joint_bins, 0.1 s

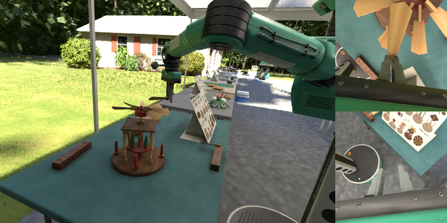R joints 107 109 -91 117 126 -87 -60, 362 -486 427, 20 59 -78, 95 -32 1, 28. L joints 109 55 -114 98 99 -81 102, 601 351 330, 0 0 -100, 88 -47 0, 5. Torso joints 704. Base. Camera 135 1022 515, 55 -78 -30, -80 -59 8

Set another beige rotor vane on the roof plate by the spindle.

128 128 128 128 128 128 128 66 126 128 128 115 129 128 127 0 129 128 128 128
